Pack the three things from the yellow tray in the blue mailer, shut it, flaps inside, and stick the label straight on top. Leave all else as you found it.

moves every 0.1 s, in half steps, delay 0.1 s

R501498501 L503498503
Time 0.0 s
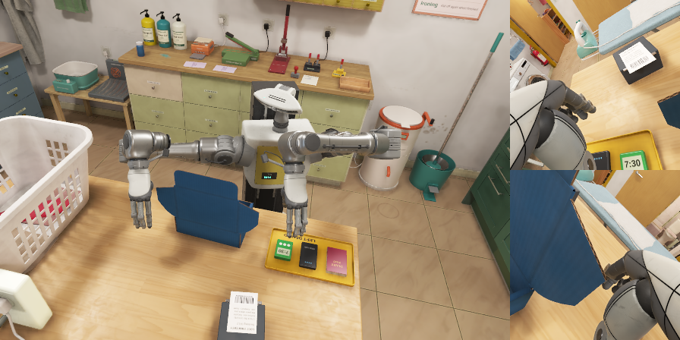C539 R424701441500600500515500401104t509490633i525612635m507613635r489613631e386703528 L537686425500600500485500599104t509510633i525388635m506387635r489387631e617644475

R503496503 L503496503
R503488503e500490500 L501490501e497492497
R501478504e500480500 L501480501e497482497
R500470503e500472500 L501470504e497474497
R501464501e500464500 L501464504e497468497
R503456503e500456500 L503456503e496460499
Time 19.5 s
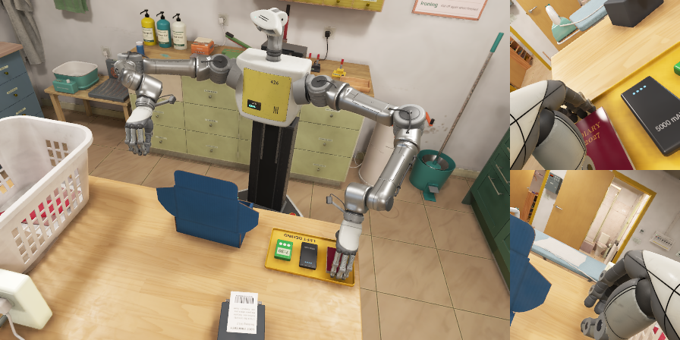C539 R416665477509591459476462411014t516536634i525565635m506566636r489566631e376640596 L582724417495600501521500598104t509512632i525388635m506388635r489387631e644636499

Lt501490501m500506500r500505500
Lt500502499i500501500m500501500r500505500
Lt499497501i500503501m500501501r500505500
Lt499490503i500507502m500503501
L500496503t500483504i500509502m500505501
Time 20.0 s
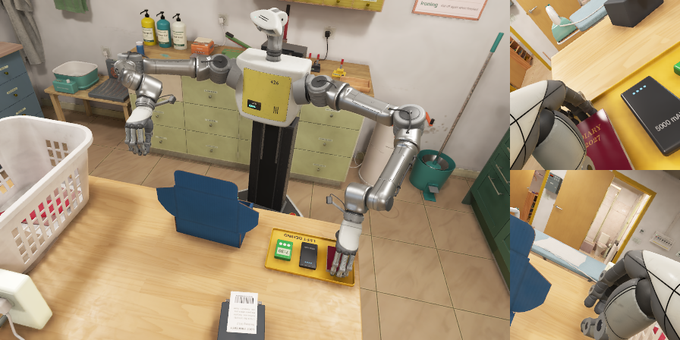C539 R416665477509591459476462411014t516536634i525565635m506566636r489566631e376640596 L582724417495600501521500598098t509509633i525395636m506394635r489396631e644636499

L500486503t500484503
L497470503t500481504i499511501m500507500
L484450510t500482503r500504501
L474438517t500482503
L480454514t500481504
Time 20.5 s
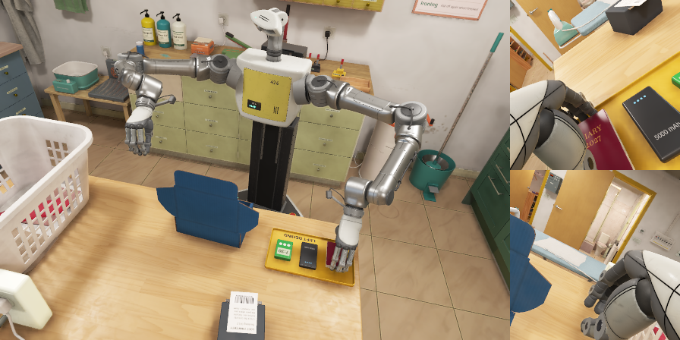C539 R417665477509591459476462411014t516536634i525565635m506566636r489566631e376640596 L580717418495600501521500598096t509508634i525397636m506396636r489396631e645634500

Lt500481504r500503500
Lt500481504r500502500
Lt500481504
Lt500481504r500503500
Lt500481504
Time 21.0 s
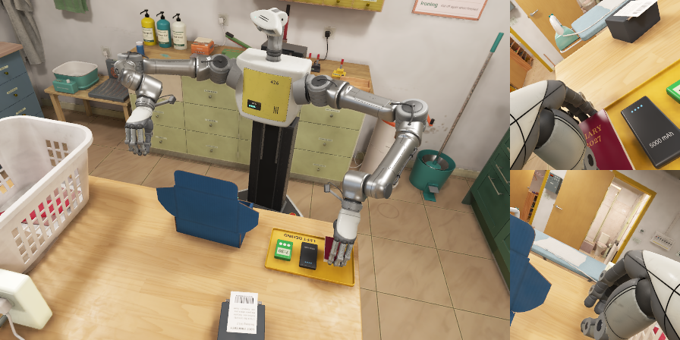C539 R416665477509591459476462411014t516536634i525565635m506566636r489566631e376640596 L579714419495600501521500598096t509508633i525397636m506396636r489396631e645631501

Lt500481504
Lt500481504
L501498501t500481504r500504501
Lt500481504
Lt500481504
Lt500481504r500503500
L479490515t500481504r500502500
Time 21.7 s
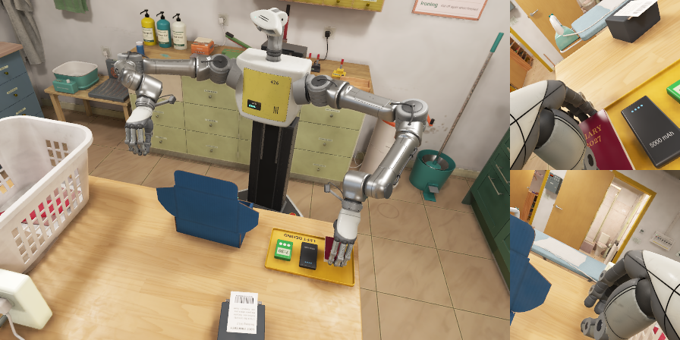C539 R416665477509591459476462411014t516536634i525565635m506566636r489566631e376640596 L579714419495600501521500598096t509508633i525397636m506396636r489396632e645631501

L441478534t500481504
L413468548499502499500t500481504r500503500
L404464551499504499500t499481504
L404464551500504500500t499481504
L406466552500504500500t499481504r500504501e455486468
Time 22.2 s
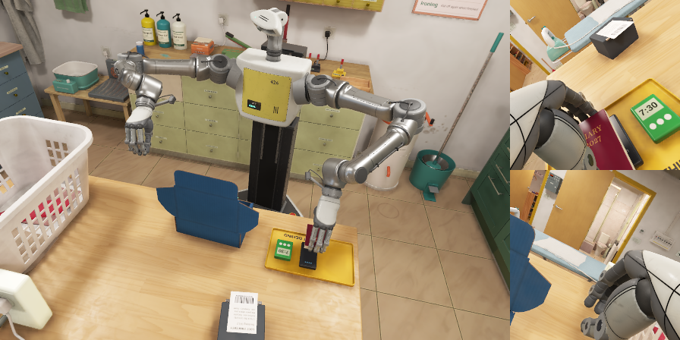C539 R416665477509591459476462411014t516536634i525565635m506566636r489566631e376640596 L560707429495600500523501597096t509508633i525397636m506396636r489396631e641629497

L409466552500504500500t499481504
L407466551500504500500t499481504
L403472547500504500500t499481504r500502500
L402480542t499481504
L396488537t499481504
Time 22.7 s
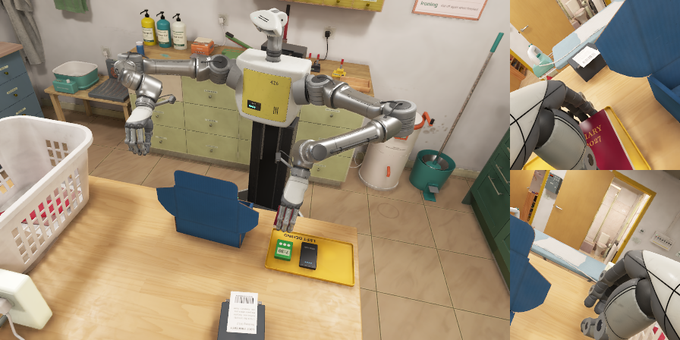C539 R416665477509591459476462411014t516536634i525565635m506566636r489566631e376640596 L535700442495600500526501597096t509508633i525397636m506396636r489396631e628627489

L396496531t499482504r500503500
L395498527t499482504
L393498528t499482504e394504466
R501498504 L393498528t499481504r500504501
L396498528t499482504
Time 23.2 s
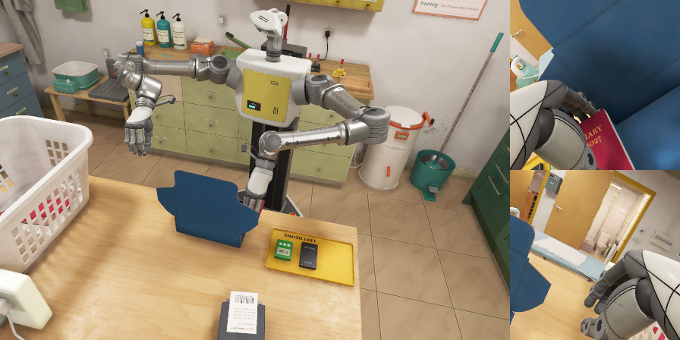C539 R416665477509591459476462411014t516536634i525565635m506566636r489566631e376640596 L506699449495600501526501597096t509508633i525397636m506396636r489396631e603628478

L396498528t499482504
L396500528t499482504r500502500
L395500527t499482504
L395498527t499482504
L405508525t499482504r500503500
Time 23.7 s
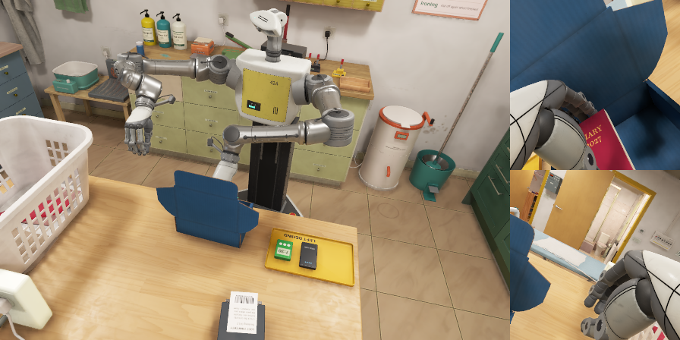C539 R416665477509591459476462411014t516536634i525565635m506566636r489566631e376640597 L477700456496600501526500597095t509508633i525397636m506396636r489396631e575630475

L418526521t499482504
L445550515t499482504
L477570505t499482504
L499576499t499482504r500503501
L504570499t499482504
